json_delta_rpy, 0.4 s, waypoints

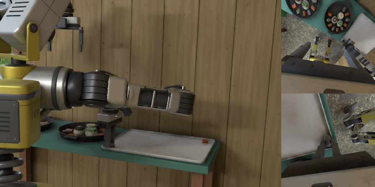R 339 -222 25, 0 0 -100, -94 35 0, 21. L 402 -31 372, 0 0 -100, 0 -100 0, 110. Base. Camera -944 -415 422, 99 6 -16, 7 -100 3

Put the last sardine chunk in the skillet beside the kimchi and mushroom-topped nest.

{"right": {"position": {"x": 0.3, "y": 1.0, "z": 13.0}, "rotation": {"roll": -0.1, "pitch": 0.0, "yaw": 0.0}, "grip": 0.18}, "left": {"position": {"x": -0.2, "y": 0.0, "z": 0.1}}, "base": {"forward": -0.1, "left": 0.0, "turn_left": 0.0}}
